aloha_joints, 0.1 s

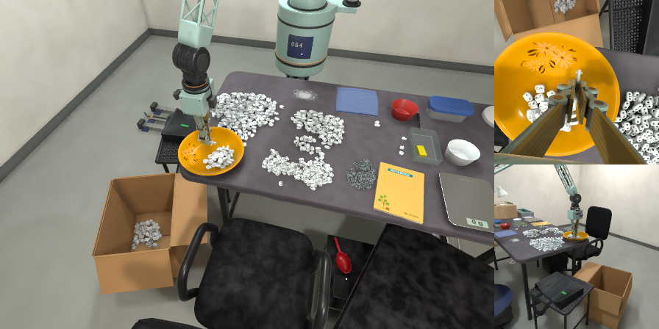R joints 19 56 95 0 28 71, 820 -270 787, 1 0 -100, -100 -1 -1, 6. Torso joints 167. Base. Camera 1520 100 1561, -61 -18 -77, -26 97 -2
[0.328, 0.986, 1.654, -0.003, 0.494, 1.238, 0.03, 0.167, 0.000, 0.000, 0.000]

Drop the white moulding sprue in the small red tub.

[0.328, 0.947, 1.652, -0.002, 0.544, 1.237, 0.00, 0.167, 0.000, 0.000, 0.000]
